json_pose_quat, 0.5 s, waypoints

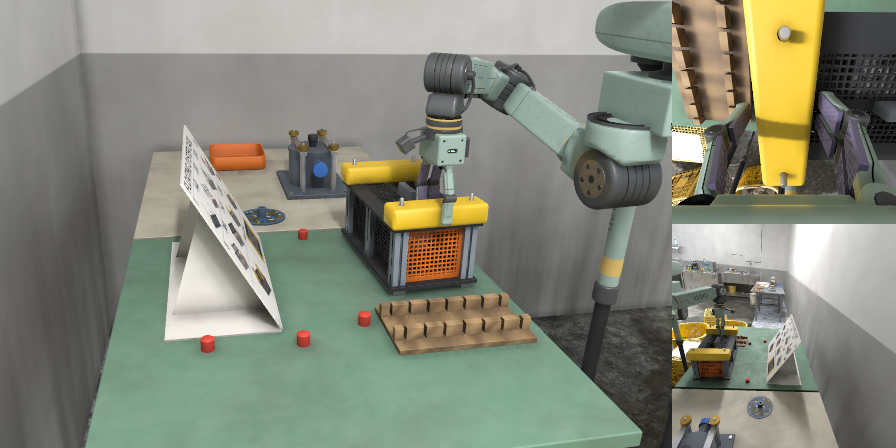R 537 -59 164, 0 0 -100, 13 -99 0, 72. Base. Camera 898 1010 549, -15 -92 -35, -99 15 2
{"arm": {"position": [0.537, -0.059, 0.164], "rotation": [0.002, 0.998, 0.066, -0.002], "gripper": 0.072}, "base": [0.000, 0.000, 0.000]}

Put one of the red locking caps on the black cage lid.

{"arm": {"position": [0.537, -0.059, 0.180], "rotation": [0.001, 0.998, 0.066, -0.001], "gripper": 0.074}}
